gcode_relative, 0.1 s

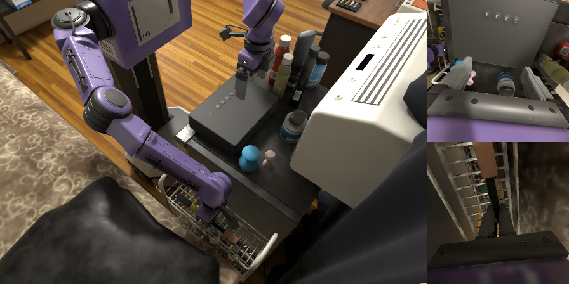R 617 -322 659, 1 -14 -99, 2 -99 14, 10. L 530 -29 999, 0 0 -100, 0 100 0, 94. Camera 792 -515 1525, -35 42 -84, 77 64 0

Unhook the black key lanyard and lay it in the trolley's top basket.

T1 G91 G1 X-0.1 Y-0.6 Z-3.1 A0.0 B0.0 C0.0 S0.0
